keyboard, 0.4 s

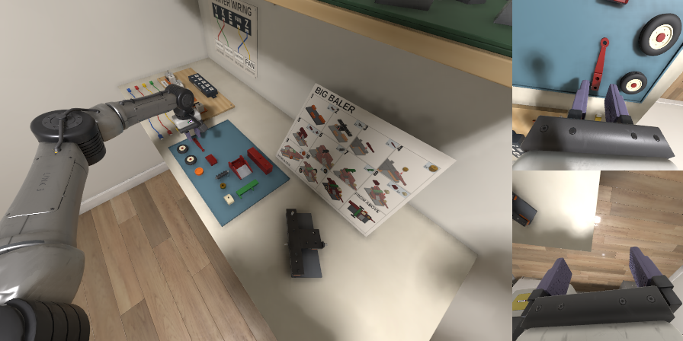R 351 286 -118, 0 100 0, 83 0 -55, 94. L -261 554 587, 1 100 0, -79 0 -61, 28. Base. Head 34 54. Camera 604, 0 81 59, 100 0 0

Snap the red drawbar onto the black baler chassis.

L> f5
